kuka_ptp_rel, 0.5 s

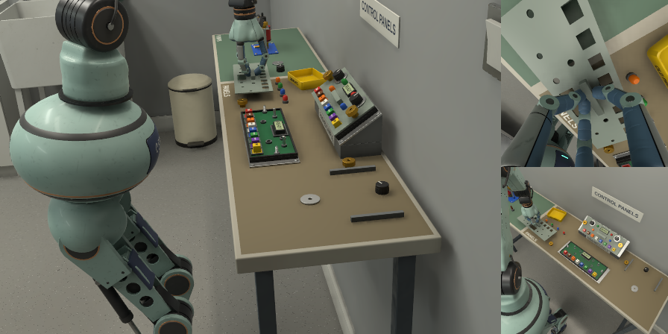R joints -42 30 112 -9 33 109, 328 306 39, 0 0 -100, 50 -87 0, 5, tips 0 -5 146, 16 11 146, -6 3 145. Torso joints 289. Base. Camera 231 -1361 542, 4 90 -43, 99 -8 -7

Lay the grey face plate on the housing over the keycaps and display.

PTP_REL {A1 3.43, A2 -7.78, A3 3.52, A4 1.83, A5 4.20, A6 -22.12}
GRIP(14.9)
